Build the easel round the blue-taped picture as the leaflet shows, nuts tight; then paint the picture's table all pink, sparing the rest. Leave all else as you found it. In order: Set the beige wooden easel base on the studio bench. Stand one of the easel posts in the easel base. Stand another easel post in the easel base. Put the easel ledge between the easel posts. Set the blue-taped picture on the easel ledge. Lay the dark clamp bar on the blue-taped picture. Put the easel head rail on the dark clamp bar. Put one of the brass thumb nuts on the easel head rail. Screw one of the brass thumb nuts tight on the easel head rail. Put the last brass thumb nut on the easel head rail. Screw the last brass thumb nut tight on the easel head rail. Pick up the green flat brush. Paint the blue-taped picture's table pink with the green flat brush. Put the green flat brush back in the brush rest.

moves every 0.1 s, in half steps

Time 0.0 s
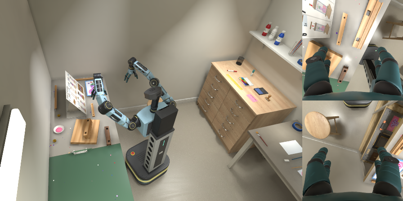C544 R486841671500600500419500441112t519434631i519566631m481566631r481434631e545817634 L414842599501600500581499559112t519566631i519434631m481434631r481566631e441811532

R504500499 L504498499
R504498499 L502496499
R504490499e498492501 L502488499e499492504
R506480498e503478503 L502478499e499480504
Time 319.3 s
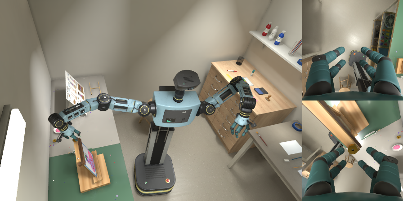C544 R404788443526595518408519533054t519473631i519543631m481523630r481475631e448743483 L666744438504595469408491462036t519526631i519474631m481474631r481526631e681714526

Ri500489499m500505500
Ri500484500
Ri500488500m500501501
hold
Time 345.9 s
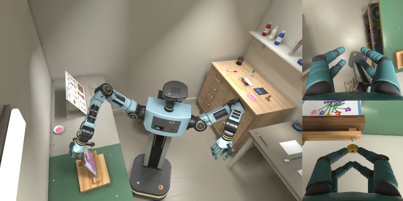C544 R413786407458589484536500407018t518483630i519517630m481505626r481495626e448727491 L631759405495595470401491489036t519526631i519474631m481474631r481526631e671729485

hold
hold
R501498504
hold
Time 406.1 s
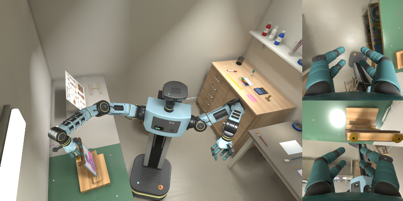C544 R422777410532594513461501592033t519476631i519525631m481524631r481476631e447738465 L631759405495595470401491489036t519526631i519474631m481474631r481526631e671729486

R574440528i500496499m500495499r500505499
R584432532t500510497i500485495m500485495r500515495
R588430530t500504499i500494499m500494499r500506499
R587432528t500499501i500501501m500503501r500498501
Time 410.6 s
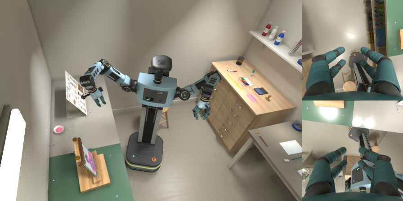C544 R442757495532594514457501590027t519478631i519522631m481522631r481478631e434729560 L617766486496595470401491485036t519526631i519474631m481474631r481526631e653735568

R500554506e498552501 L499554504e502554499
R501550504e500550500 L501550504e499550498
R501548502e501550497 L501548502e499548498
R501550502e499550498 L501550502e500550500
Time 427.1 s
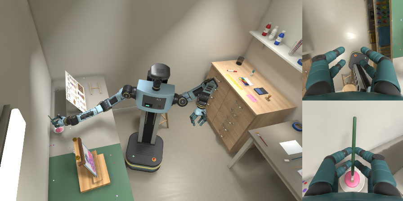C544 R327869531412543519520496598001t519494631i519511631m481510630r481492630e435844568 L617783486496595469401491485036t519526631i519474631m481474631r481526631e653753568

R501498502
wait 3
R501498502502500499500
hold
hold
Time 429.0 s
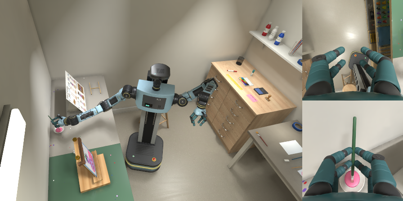C544 R327870531412543519519496598001t519494631i519511631m481510630r481492630e435844568 L617783486496595469401491485036t519526631i519474631m481474631r481526631e653753568

R501500502
hold
hold
R497500511
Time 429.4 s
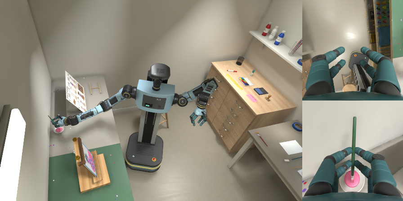C544 R326870531412543519520496598001t519494631i519511631m481510630r481492630e435844568 L617783486496595469401491485036t519526631i519474631m481474631r481526631e653753568

R495498518
R487498517
R480500509
R480500496
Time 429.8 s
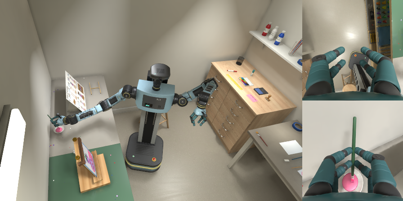C544 R324870533412543519520496598001t519494631i519510631m481510630r481492630e434844568 L617783486496595469401491485036t519526631i519474631m481474631r481526631e653753568

R487500485
R500498479
R510496480
R513488487
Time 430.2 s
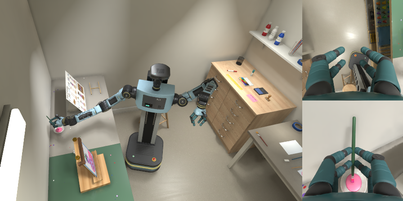C544 R324870530412543519520496598001t519493631i519510631m481510630r481492630e433842565 L617783486496595469401491485036t519526631i519474631m481474631r481526631e653753568

R508474498498500501500
R505450509e495496518
R510432511501496502500e497498530
R543436490508480506500e512514551
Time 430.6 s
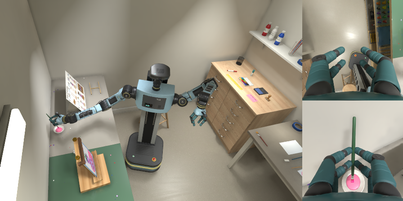C544 R325861530411542518518496598001t519493631i519510631m481510630r481492630e433842568 L617783486496595470401491485036t519526631i519474631m481474631r481526631e653753568

R582450461517462507500e531528568
R611466441525450511500e542530579
R623474431528444514500e542522579
R626480429527446519500e539512574
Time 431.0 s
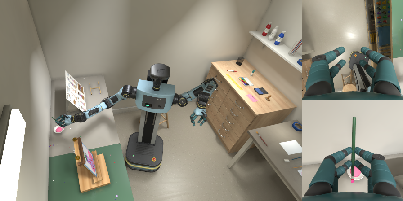C544 R344854519406535496489482598001t519493631i519510631m481510630r481492630e439847581 L617783486496595470401491485036t519526631i519474631m481474631r481526631e653753568

R628482429525448519500e532506565
R628482429526450521500e525500557
R626482429526450523500e516494549
R626482429525452525500e510492539
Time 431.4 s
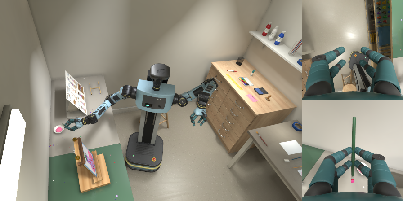C544 R367851506407525472464464586001t519493631i519510631m481510630r481492630e444847591 L617783486496595470401491485036t519526631i519474631m481474631r481526631e653753568

R626482429523454526500e505490530
R626482428522458529500e499490517
R626482428521460531500e492490507
R625484426519460532500e488494495
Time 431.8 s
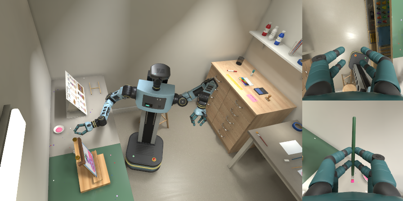C544 R389847493413515452453445569001t519493631i519510631m481510630r481492630e444846595 L617783486496595469401491485036t519526631i519474631m481474631r481526631e653753568

R627486425517462532500e487498485
R624486424517464532500e484502471
R624486422515466533500e485506461
R621486421515466533500e490510451
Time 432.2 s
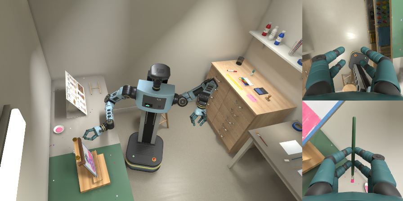C544 R411845478423504436452429552001t519493631i519510631m481510630r481492630e442846590 L617783486496595469401491485036t519526631i519474631m481474631r481526631e653753568

R621488419513468534500e496516442
R620490417511470534500e506522433
R620492415510474530500e515526424
R618494411506480525500e531532414
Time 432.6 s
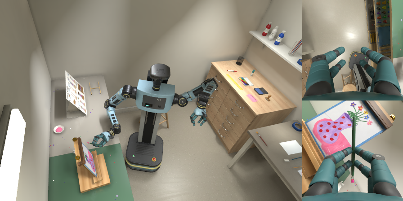C544 R433843463434495425460417540001t519493631i519510631m481510630r481492630e443850579 L617783486496595469401491485036t519526631i519474631m481474631r481526631e653753568

R615496408504484518500
R611500401
R606502398501494504500
R585506411
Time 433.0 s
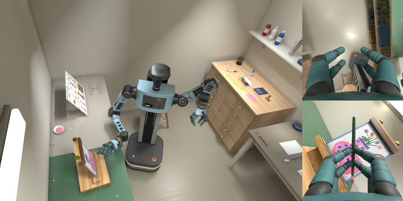C544 R451844445438492422464415537001t519493631i519510631m481510630r481492630e454857561 L617783486496595469401491485036t519526631i519474631m481474631r481526631e653753568

R562506433
R534504462
hold
R503500497
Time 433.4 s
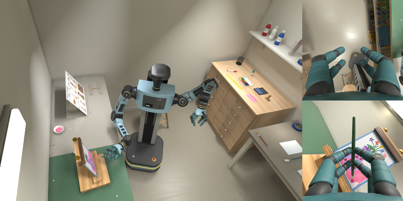C544 R458844439438492422463415537001t519493631i519510631m481510630r481492630e461858552 L618783486496595469401491485036t519526631i519474631m481474631r481526631e653753568

hold
hold
hold
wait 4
R482504495
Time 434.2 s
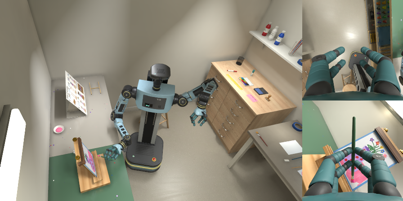C544 R458844438439493421463415537001t519493631i519510631m481510630r481492630e461858552 L618783486496595469401491485036t519526631i519474631m481474631r481526631e653753568

R465510490499498498500
R454512488e474490498
R455512490
R464510493
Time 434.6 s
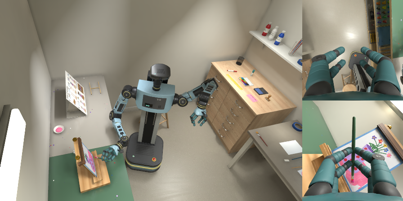C544 R451846436440493421462415537001t519493631i519510631m481510630r481492630e457856551 L618783486496595469401491485036t519526631i519474631m481474631r481526631e653753568

R475506495
R484504497i500460466m500461470r500536471
R489502497
hold
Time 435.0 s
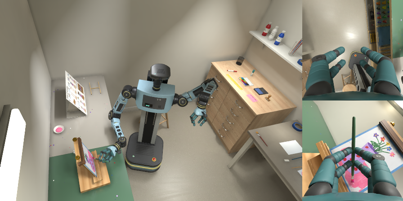C544 R447848435440493421462415536001t519493631i519510631m481510630r481492630e456856551 L618783486496595469401491485036t519526631i519474631m481474631r481526631e653753568

R496500501
hold
hold
hold
R501496496499500498500
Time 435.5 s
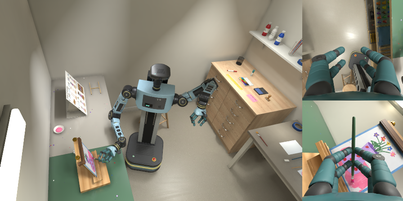C544 R447848435440493421462415536001t519493631i519510631m481510630r481492630e456856551 L618783486496595469401491485036t519526631i519474631m481474631r481526631e653753568

R504494492
R511492496
R514492510
R500498544
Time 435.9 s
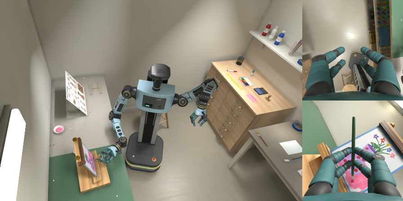C544 R449847435440493421461415536001t519493631i519510631m481510630r481492630e457856550 L618783486496595470401491485036t519526631i519474631m481474631r481526631e653753568

R481504571
R471508560
R472508530
R481510506
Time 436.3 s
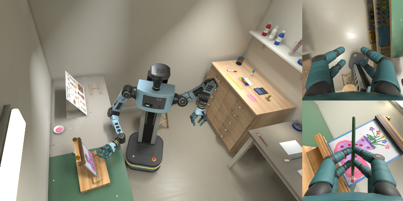C544 R445848444440493420461415536001t519493631i519510631m481510630r481492630e453856559 L617783487496595469401491485036t519526631i519474631m481474631r481526631e653753568

R494514500
R503514501
R506514504e499500498
hold
